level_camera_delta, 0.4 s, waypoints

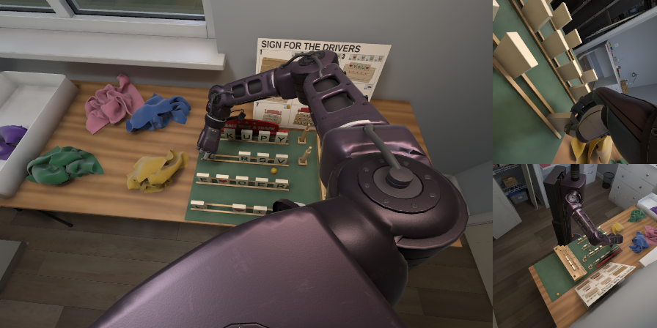R -131 594 337, -36 93 10, -11 7 -99, 9, tips 14 30 104, 19 51 104, 3 52 101, -8 34 55, -18 33 50. Base. Head -32 64. Camera 654, 0 90 44, 100 0 0

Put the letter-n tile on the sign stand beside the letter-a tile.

R501495500500500500491t499508498i500496499m500496498l501500499 B500500500
